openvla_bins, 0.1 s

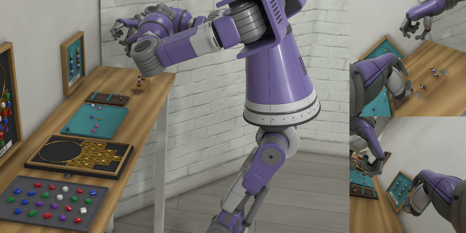R -236 -299 1900, -50 86 -11, -50 -39 -77, 8, tips 17 31 106, 18 64 108, 6 43 74, -10 40 66. L -143 -214 1800, -5 90 44, 93 20 -30, 7, tips 18 -31 106, 18 -63 108, 6 -43 74, -10 -41 66. Base. Camera 729, 4 -90 -44

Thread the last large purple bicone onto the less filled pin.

128 128 128 128 128 128 21 128 128 128 128 128 128 128 128 128 128 128 128 120 136 115 128 137 133 21 128 128 128 128 128 128 128 128 128 128 128 128 128 128 128
